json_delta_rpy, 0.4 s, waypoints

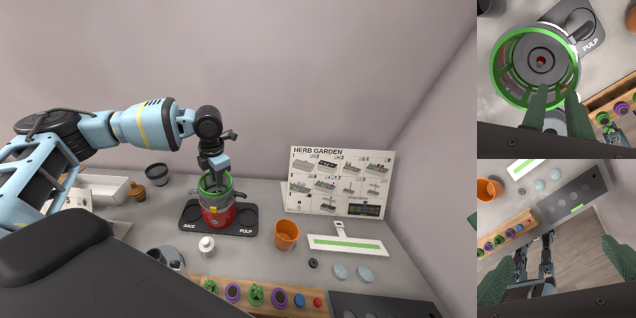R 347 -257 1245, 0 0 -100, 0 -100 0, 110. L 446 247 1041, 1 -2 -100, -51 -86 1, 23. Base. Head 23 38. Camera 131 34 1424, 72 31 -61, 40 -92 0

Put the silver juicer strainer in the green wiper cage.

{"right": {"position": {"x": -0.1, "y": 0.7, "z": 0.5}, "rotation": {"roll": -0.1, "pitch": 0.0, "yaw": 0.0}}, "left": {"position": {"x": 14.2, "y": 93.5, "z": 6.5}, "rotation": {"roll": -0.1, "pitch": 0.1, "yaw": -0.1}}, "base": {"forward": -0.3, "left": 0.3, "turn_left": 0.0}}
